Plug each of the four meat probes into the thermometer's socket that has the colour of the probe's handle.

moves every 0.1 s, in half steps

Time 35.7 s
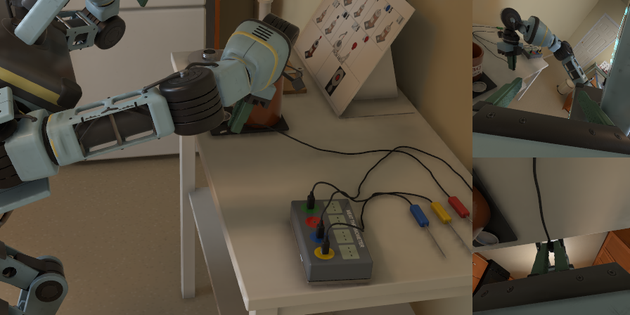C531 R505695603466594490528499404012e487648540 L446639636545531417425462445110e420689720

R536428439511500463500
R539438431509502463500
R541450425509502463500
R543458423509500463500
R544466421509500463500e471484406
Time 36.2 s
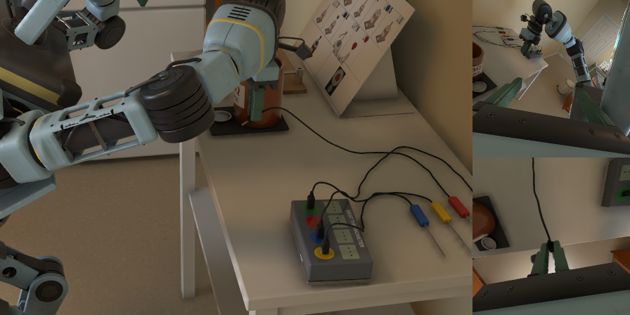C531 R516680584500600500527500404012e482639515 L446639636545531417425462445110e420689720

R544472419509500463500e467492404
R544480417509500463500e467508404
R544488415509502463500e471532406
R544494415509502461500e469544408
R544500415509502461500e461544411
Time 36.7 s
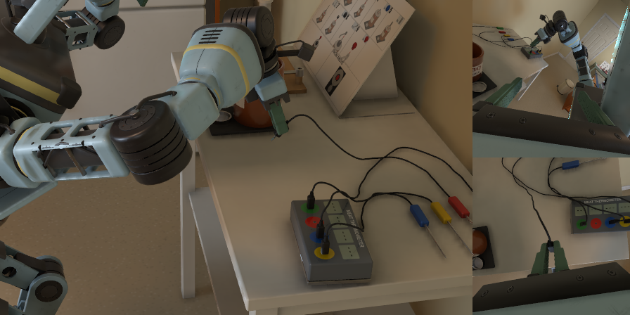C531 R528675562535593509527500404012e474643490 L446639636545531417425462445110e420689720

R542506417509500463500e454542415
R540514417509500463500
R538526419509502461500
R537536423509502461500
R531552432509500463500
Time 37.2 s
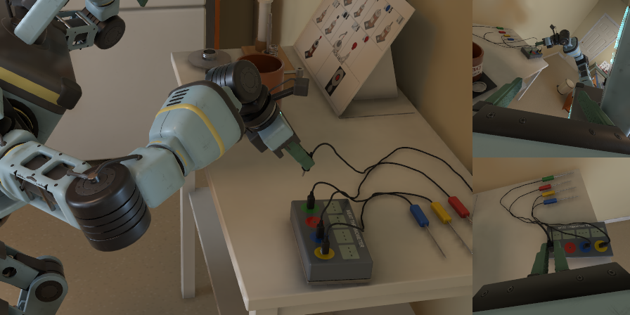C531 R539680540565574517526499403012e460657469 L446639636545531417425462445110e420689720

R524560442510500465500
R511558463508500471500
R503546484505500480500
R500524496501500488500
R500508500
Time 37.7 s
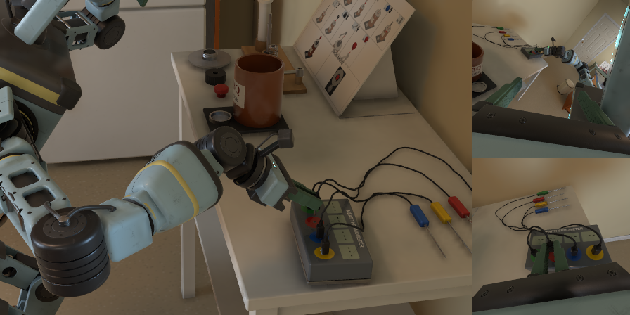C531 R542692532579557521526500403012e449667460 L446639636545531417425462445110e420689720

hold
hold
hold
R500500500
R500508500
R500518500
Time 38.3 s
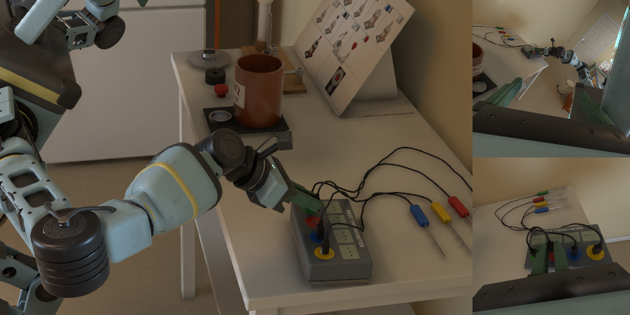C531 R542693532580556521526499403012e449667460 L446639636545531417425462445110e420689720

R500518498
R500514498
R498514500
R498518502
R500522500
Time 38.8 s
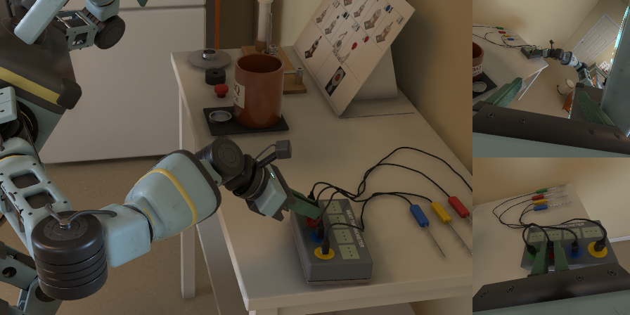C531 R542698532581555521526499403012e449668460 L446639636545531417425462445110e420689720

R500524498
R500526498
R500532500500500504500
hold
hold
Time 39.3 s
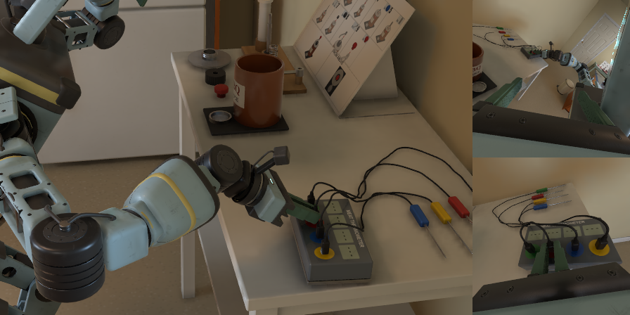C531 R542700532581554522526500403012e448669459 L446639636545531417425462445110e420689720

R500512500
R500504500
R500500500
R500496500
hold
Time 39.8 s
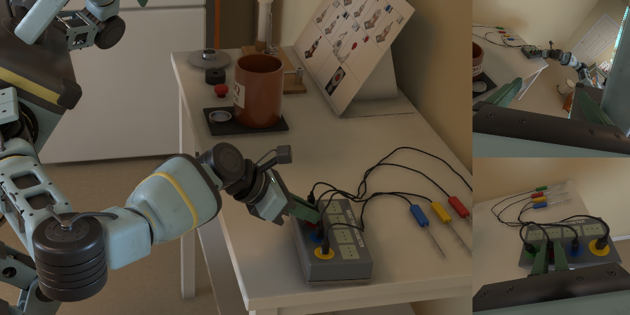C531 R542700532580556522526500403012e449669460 L446639636545531417425462445110e420689720

hold
R498496500500500500521
hold
hold
hold
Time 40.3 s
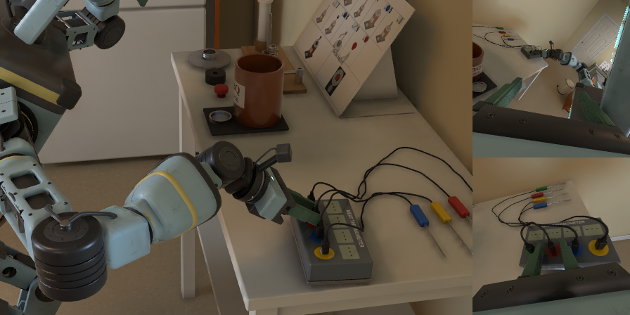C531 R542699532580556522526500403033e449669460 L446639636545531417425462445110e420689720

hold
hold
R494496496
R479486493
R467468490498500504500
R459450489497502512500
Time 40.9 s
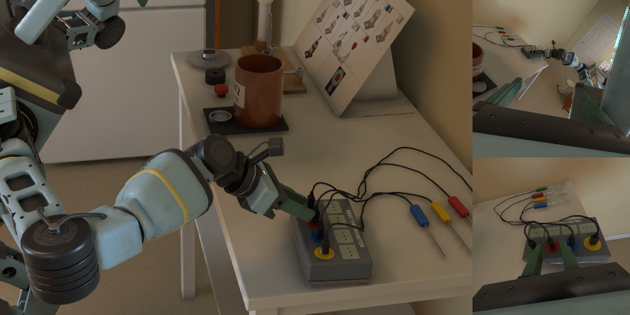C531 R538696530579557521526500403033e446668458 L446639636545531417425462445110e420689720

R457434491495500518500
R461422493496500522500e502472504
R469418492496500522500
R477420494496500522500
R482434497495500520500
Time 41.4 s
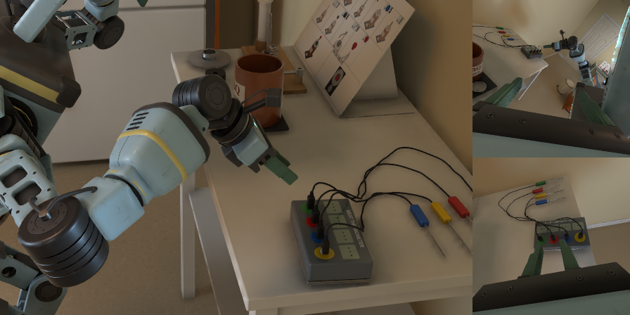C531 R528674528566573518526500403033e447662459 L446639636545531417425462445110e420689720

R488452499497500514500
R492472499497500508500
R496488498
R500496500500500500500
hold
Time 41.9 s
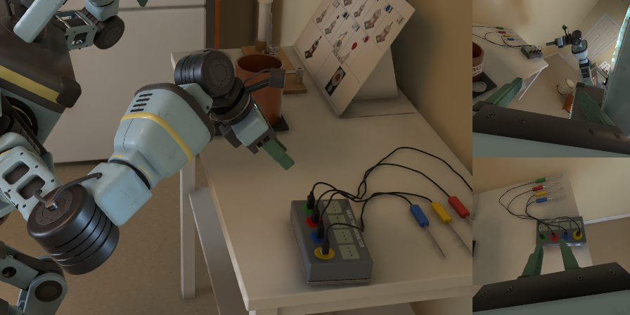C531 R526668528562577517526500403033e450658462 L446639636545531417425462445110e420689720

hold
hold
hold
hold
hold
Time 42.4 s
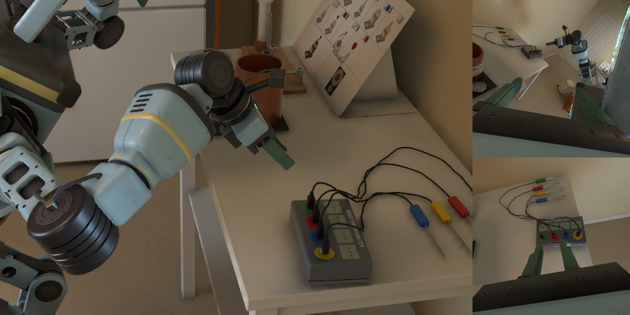C531 R526668528562577517526500403033e450658462 L446639636545531417425462445110e420689720

done
